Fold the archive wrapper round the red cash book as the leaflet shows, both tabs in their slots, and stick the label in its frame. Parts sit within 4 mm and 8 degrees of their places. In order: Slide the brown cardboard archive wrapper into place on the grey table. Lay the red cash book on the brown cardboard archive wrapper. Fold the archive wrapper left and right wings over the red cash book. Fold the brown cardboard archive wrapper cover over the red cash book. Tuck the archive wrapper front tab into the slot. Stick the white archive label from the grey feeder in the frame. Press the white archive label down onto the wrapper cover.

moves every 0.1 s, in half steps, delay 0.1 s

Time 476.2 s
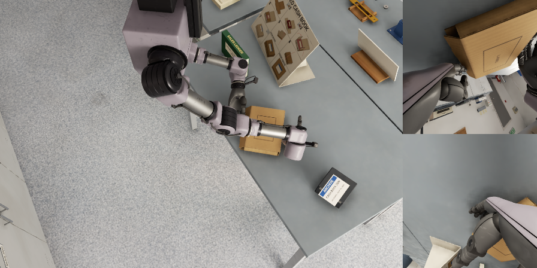C562 R589878457520510597499599490096t515487623i526605624m505606625r484606621l460601603e506810427 L530870468510464407516409537035t525417593i529371611m505363617r481364606l456378585e457822530

L509504495
hold
hold
R494502502l499503498
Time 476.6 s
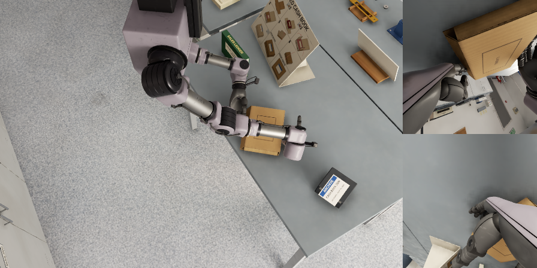C562 R589878457520510597500599489096t515487623i526605624m505606625r484606621l461600604e506810427 L531871468510464407517409537035t525417593i528372611m505363617r481364606l456378585e458822530

hold
Rl499504498 L510502497
R492502502 L513504496
R490504503l499504498 L515504495
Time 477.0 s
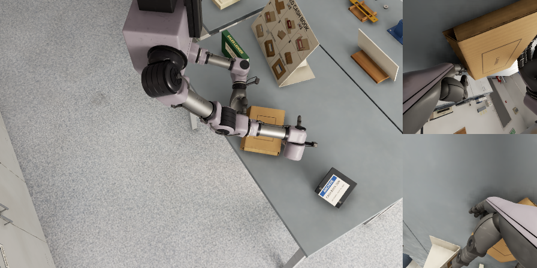C562 R589878457520510597500599490096t515487623i526605624m505606625r484606621l460601604e506810427 L532871468510464407517409537035t525417593i528372611m505363617r481364606l456378585e459822530

L517504495
R488506502 L521504494
R485506500 L522504491
hold
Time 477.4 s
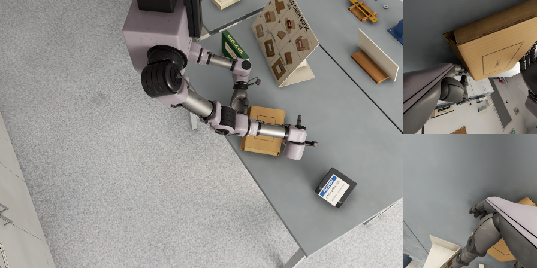C562 R589878457520511597500599489096t515487623i526605624m505606625r484606621l460603603e506810427 L532872468510465407520409536033t525417593i528375614m505363617r481364606l456378585e461823530

L520498492
L519498492
hold
Rl500501499
L517494493
Rl500501500 L517488493
